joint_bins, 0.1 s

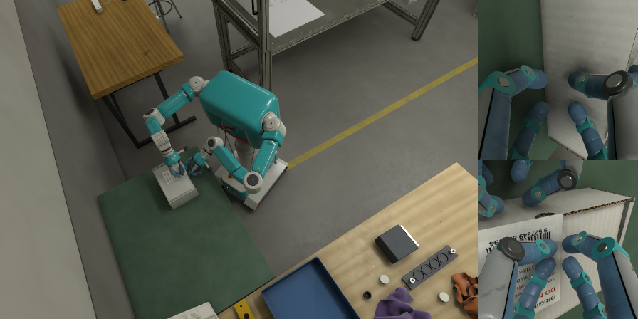R joints 89 32 -44 87 83 -85 45, 542 5 90, 19 49 -85, 87 31 38, 12, tips 0 -11 122, 14 0 123, 0 15 123, -13 0 122. L joints 84 35 -64 127 -149 91 126, 485 7 34, 77 -30 -56, 63 52 58, 30, tips 0 21 123, 22 0 123, 0 -22 123, -22 0 123. Torso joints 246. Base. Camera 845 780 1396, -36 -38 -86, -61 79 -9

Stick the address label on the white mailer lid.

131 127 128 124 129 127 126 48 128 127 128 128 128 128 128 128 128 127 128 129 128 128 128 128 128 128 128 61 128 128 128 128 128 128 128 128 128 128 128 128 128 128 128 128
